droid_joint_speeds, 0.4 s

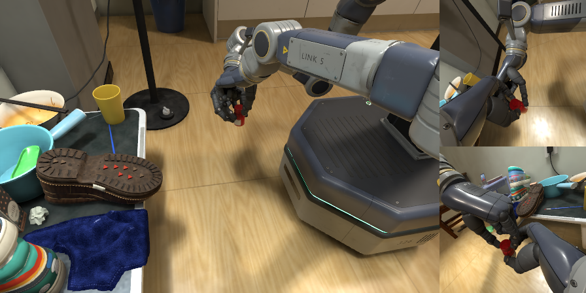R joints 21 14 -14 99 63 -85 5, 446 -50 363, -27 79 -54, 94 33 0, 20, tips 17 28 124, 25 64 126, 6 62 125, -10 43 56, -22 42 51. L joints 22 97 -102 96 92 -43 11, 444 -44 391, -7 3 -100, -45 89 6, 10, tips 15 -29 124, 15 -65 125, 7 -44 68, -10 -40 60, -21 -40 55. Torso joints 10. Camera 603 472 794, -15 -68 -71, -98 18 3

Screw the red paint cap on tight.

[0.00, 0.00, 0.00, -0.01, 0.00, 0.00, -0.01, 0.95, 0.000, 0.000, 0.000, 0.000, 0.000, 0.000, 0.000, 0.000, 0.000, 0.000, 0.000, 0.000, 0.000, 0.000, 0.000, -0.17, -0.57, 0.58, -0.73, 0.71, -0.99, -2.24, 1.00, 0.000, 0.000, 0.000, 0.000, 0.000, 0.000, 0.000, 0.000, -0.008, 0.000, -0.002, -0.003, -0.001, -0.003, -0.007, 0.003]
